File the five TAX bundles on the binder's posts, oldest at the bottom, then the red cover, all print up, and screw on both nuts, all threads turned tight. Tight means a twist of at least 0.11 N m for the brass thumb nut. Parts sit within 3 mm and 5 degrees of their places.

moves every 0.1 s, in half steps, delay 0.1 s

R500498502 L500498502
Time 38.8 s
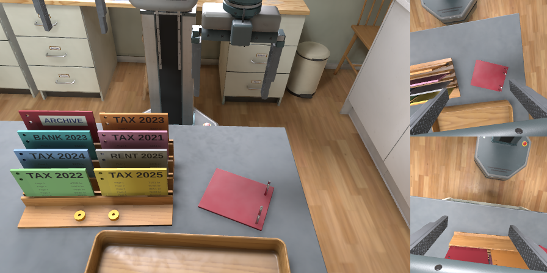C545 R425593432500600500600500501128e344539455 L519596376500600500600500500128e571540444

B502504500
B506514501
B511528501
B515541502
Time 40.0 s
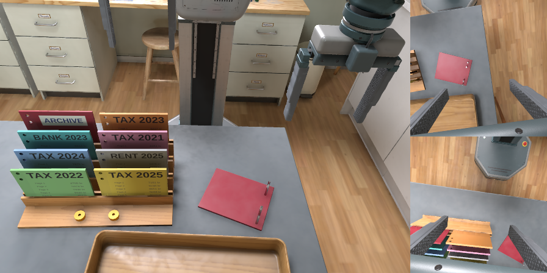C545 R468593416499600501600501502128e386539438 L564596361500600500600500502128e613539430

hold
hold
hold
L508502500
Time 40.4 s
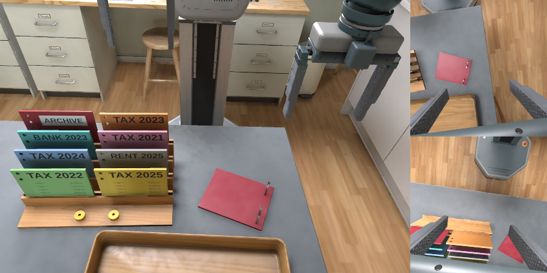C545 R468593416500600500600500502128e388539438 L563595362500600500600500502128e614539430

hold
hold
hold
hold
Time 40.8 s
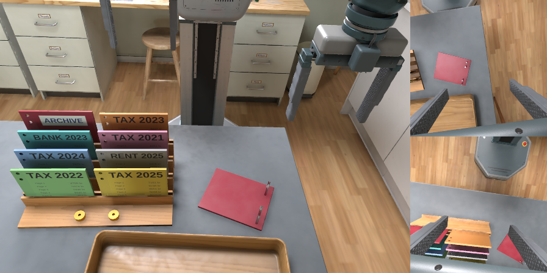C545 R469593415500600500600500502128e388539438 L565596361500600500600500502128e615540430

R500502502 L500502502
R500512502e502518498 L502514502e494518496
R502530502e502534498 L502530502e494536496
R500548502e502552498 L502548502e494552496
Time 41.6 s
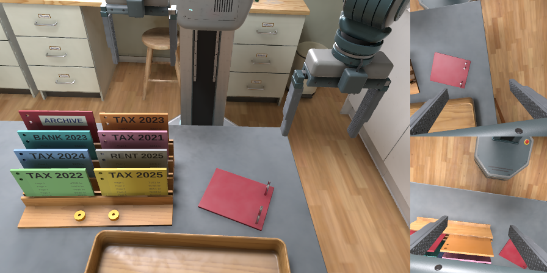C545 R469605416500600501600500502128e388549437 L564608361500600500600500502128e615549429

R500544504e502550498 L500544504e494550496
R500542504e502548498 L500542502e492548496
R502538502e504546498 L500538502e492546496
R502528502e504538498 L500528502e490538498
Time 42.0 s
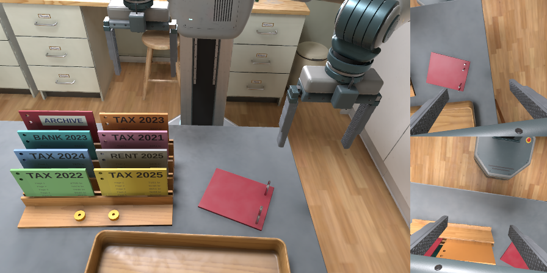C545 R469613416500600500600500502128e388558438 L564616361500600500600500502128e615558429

hold
R500502502
hold
hold
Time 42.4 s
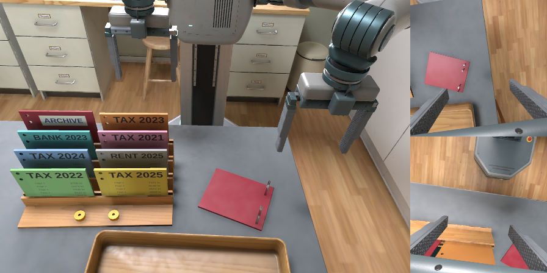C545 R469616416500600500600500502128e388562438 L564618361500600500600500502128e615562430

hold
hold
R496494490504526502500 L488522501502476500497
R493490480508554502482 L474548501504450502486
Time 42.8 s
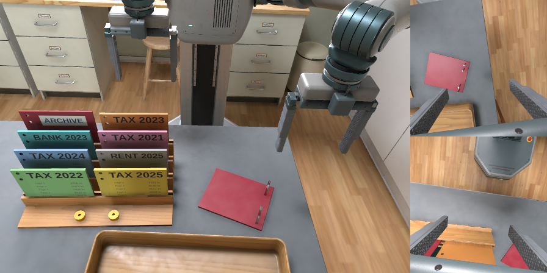C545 R469616415500600500600500502128e388562438 L564619361500600500600500502128e615562430

R488488465512584505500 L458578500506422502500
R484492457514600507477e514486495 L448594496506406502476
R480494449514608509500e516482495 L442600493504398500500
R481496443512612511477e518484493 L440598491502396498500e457542476
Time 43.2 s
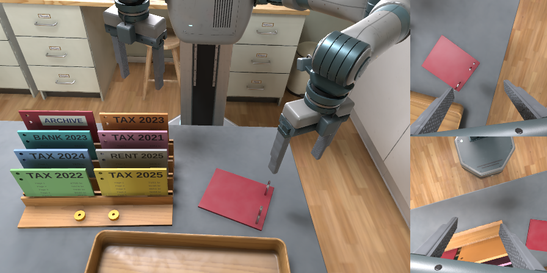C545 R467614409499600508589505454087e390560437 L557632360498600503588500547104e611568427

R479496437512612511500e520488491 L444590491498402498500e457536478
R475498433511612513477e523490489 L450580492496412496500
R473500427509612514500 L464564494494434496500
R471500423509614516476 L478546497494458498500
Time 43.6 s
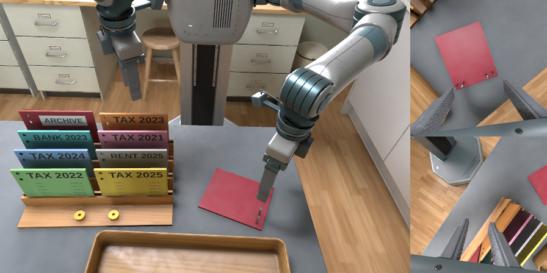C545 R463614398501599517540515410041e393557436 L548648359499600502549499587104e604574423

R472502419509614516500 L492526500496480498500
R470504415509614518482 L498510500498492500500
R470504415509612520500e551494472
R468506414509612524500
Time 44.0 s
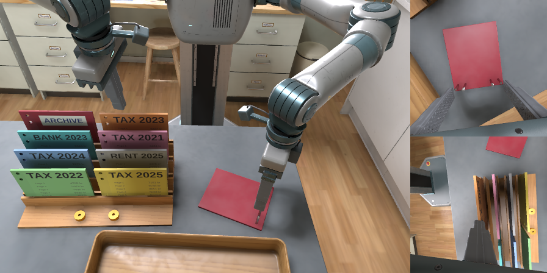C545 R457615383504597522472522407000e398557433 L546653358500600500537500593104e602576422

R470504417509612524500
R474506421509612526500 L502498504
R473508427511612527500
R477508435511608529500
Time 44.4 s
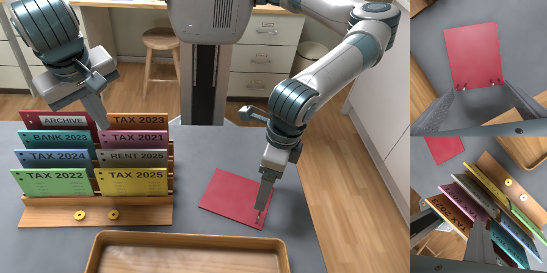C545 R452616368506596526417519447000e408556428 L546653358500600500537500593104e602576422

R480506447509592524500
R486506461507572520500
R491504478503544512500
hold
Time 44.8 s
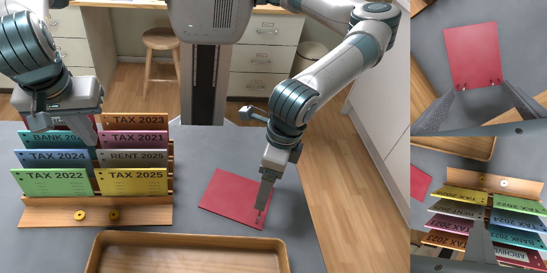C545 R449617359507596528400508499000e419559423 L546653358500600500537500593104e602576422

hold
hold
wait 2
R502498506
L502498504
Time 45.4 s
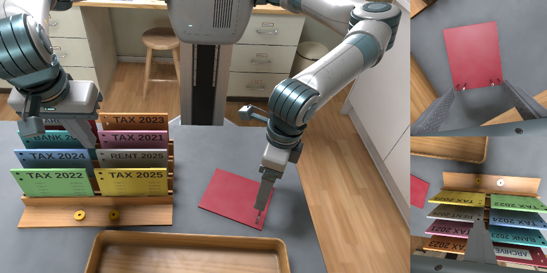C545 R448617358507596528400507503000e421559422 L546653358500600500537500593104e603576422

hold
hold
hold
L504514498500498500500
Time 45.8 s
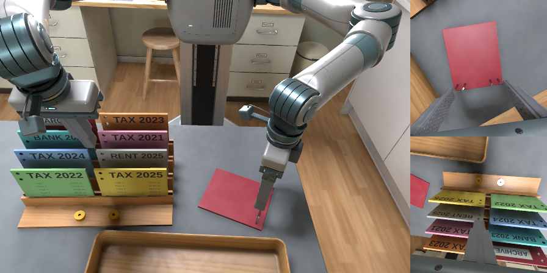C545 R448617358507596528400507503000e421559422 L546653358500600500537500593104e603576422

L504528496500496500500
L504538496
L504534498
L502520500
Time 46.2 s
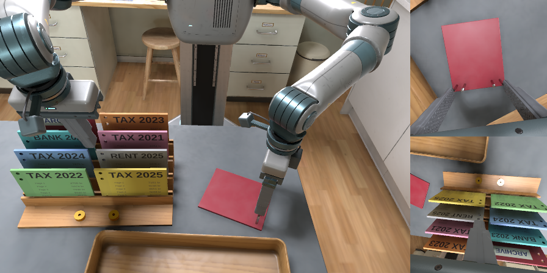C545 R448617358507596528400507503000e421559422 L546658357500600500535500594104e602578422

hold
hold
L500498504500500500463
hold
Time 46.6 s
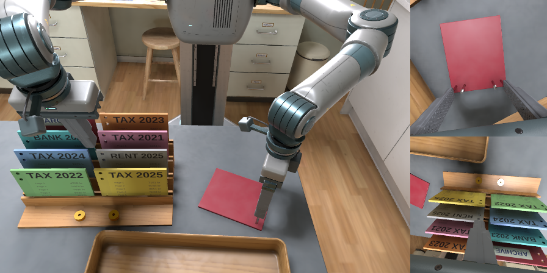C545 R449617358507596528400507503000e421559422 L547659357500600500535500594104e602580421

hold
hold
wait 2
L504498510500510500490
L505498520500524500500
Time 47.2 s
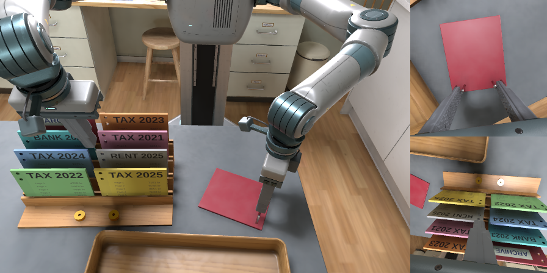C545 R448617358507596528400507503000e421559422 L547659357500600500535500594075e602580421

L508498538500544500500
L508498552500560502500e537498514
L507498562500572502500e541496516
L505496568500576500500
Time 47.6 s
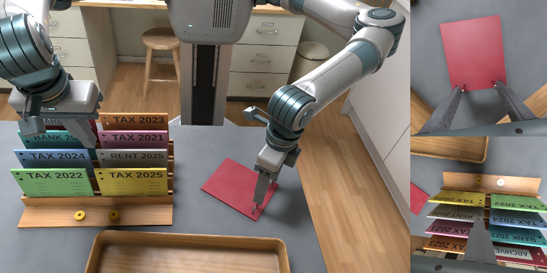C545 R448617358507596528400507503000e421559422 L548659364500600500559500581075e607580423

L501496572500578500500
L496496578502578500500
L494498582502576500500
L492498582502574500500e527500513
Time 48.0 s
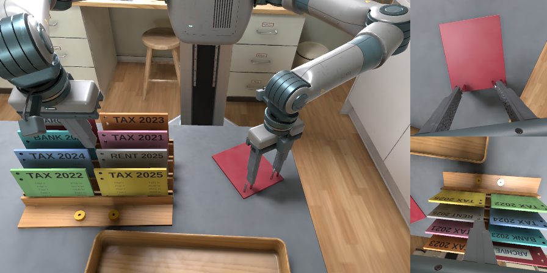C545 R449617358507596528400507503000e421559422 L548659376500600499589500545075e615579426

L493498568502560500500e522498511
L494496550502542500500
R500498504 L497498530502522500500
L497498514502510500519
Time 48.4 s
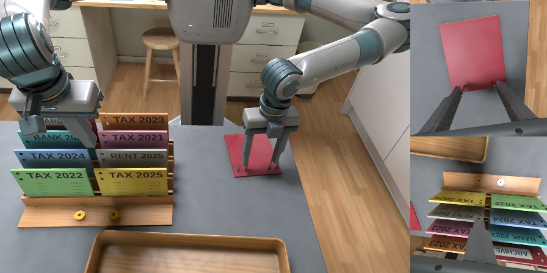C545 R449617358507596528400507503000e421559422 L547659387500600500599500512075e620578429

hold
hold
L500498502
L500496502
L500488502
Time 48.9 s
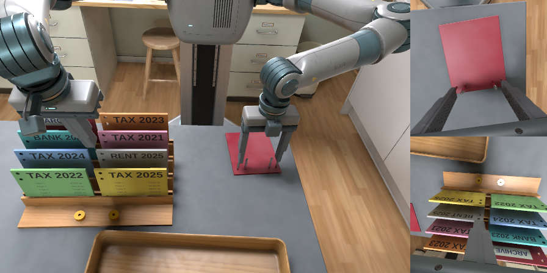C545 R449617358507596528400507503000e421559422 L547659388500600500600500510094e620578429

L500480502
L500474502
L500474502
L502480502
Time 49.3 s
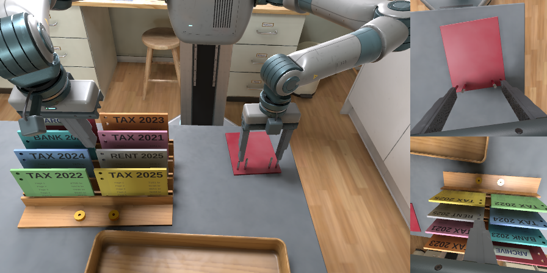C545 R449617358507596528400507503000e421559422 L547657388500600500600500510094e620577429

hold
hold
hold
R523500517494476502500 L503482488508486510490
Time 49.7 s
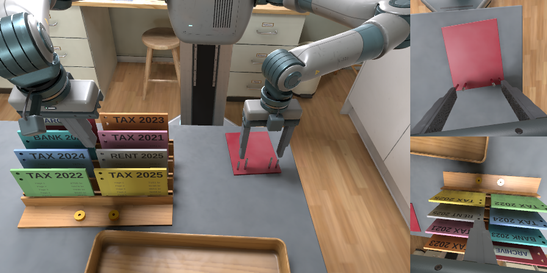C545 R449617358507596528400507503000e421559422 L547655388500600500600500510094e620576429

R549502530488450503510 L505466472515470519460
R572504543482422505509e491466514 L506454456525450525460
R584504548482406507505e503464512 L502452450527438527460
R584504550486398509500 L494462450527426525462
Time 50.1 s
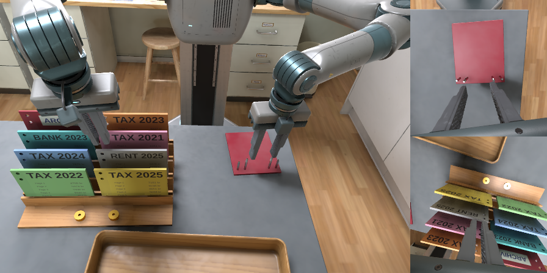C545 R455618362499597523402504479009e419556424 L547650384491599507597507525048e621577430

R582504550489394512506 L488472455523418521481e498508498
R580498548497394516500 L486484465521412517500e506508502
R582496548505394520500 L487486471515412513500e516502509
R582494544513398525500 L491492480512422511500e521502513
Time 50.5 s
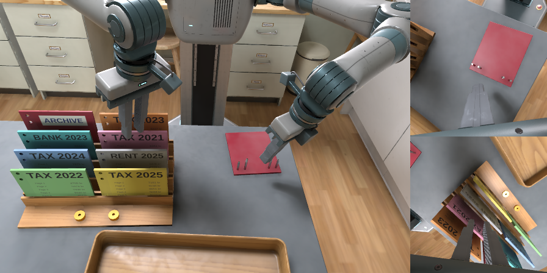C545 R469619370482598510434495425020e422550425 L546645375472595514573512567000e622578430

R576496539517404525500 L493494486508438508500
R555502529515416523500 L496498492504462506500
R531508517513434519500
R512508509509460512500
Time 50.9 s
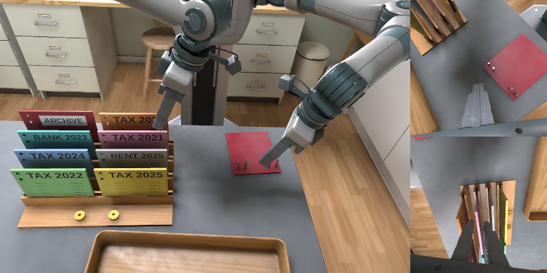C545 R483618377464593501487496401020e436548423 L545644372463593506540510591000e625578432

hold
R498500504502494500500 L498498502500500500500
hold
hold
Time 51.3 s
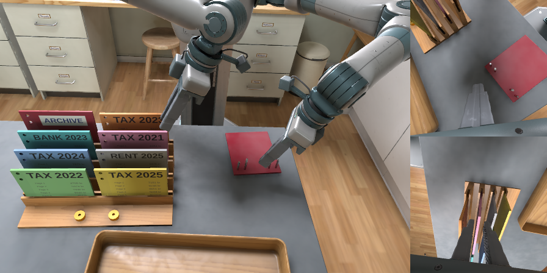C545 R484620377459591498505500400020e439548423 L545644372462593506539510592000e626578432

R498498502
hold
R496498500 L498498504
L496498504
hold
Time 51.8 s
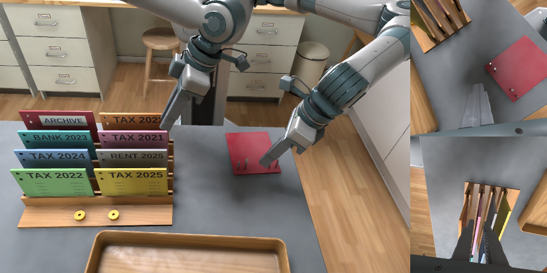C545 R484620377459591498506500400020e439548423 L545644372462592506538510592000e626578433

R496498502
hold
hold
hold
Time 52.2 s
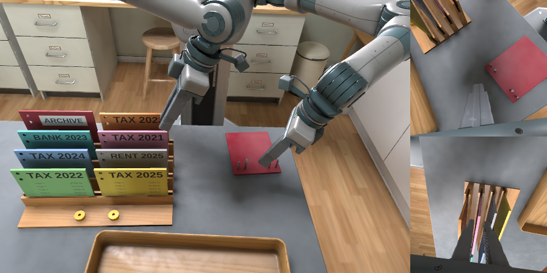C545 R484620377459591498506500400020e438548423 L544644372462592506538510592000e626578432

R494516504
R488536503
R480554503
R478560501e488528489
R480552501e490524492
